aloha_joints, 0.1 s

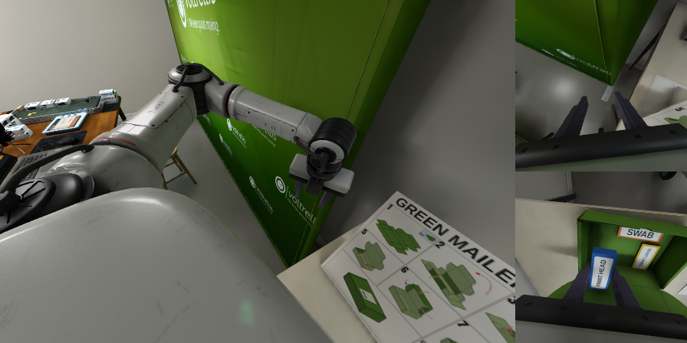R joints 97 139 -100 106 90 -62 163, 174 -668 924, 40 -13 -91, 30 95 0, 44. L joints 99 44 -102 118 -105 86 -86, 463 203 962, 28 14 -95, 34 -94 -4, 60. Torso joints 389. Base. Head 48 42. Camera 126 62 1365, 50 55 -67, 74 -67 0
[1.733, 0.772, -1.780, 2.058, -1.831, 1.495, -1.500, 0.47, 1.693, 2.432, -1.754, 1.853, 1.575, -1.081, 2.844, 0.34, 0.389, 0.000, 0.000, 0.000, 0.839, 0.733]

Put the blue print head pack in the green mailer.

[1.733, 0.772, -1.779, 2.059, -1.831, 1.495, -1.500, 0.47, 1.702, 2.427, -1.783, 1.842, 1.568, -1.061, 2.836, 0.26, 0.389, 0.000, 0.000, 0.000, 0.839, 0.733]
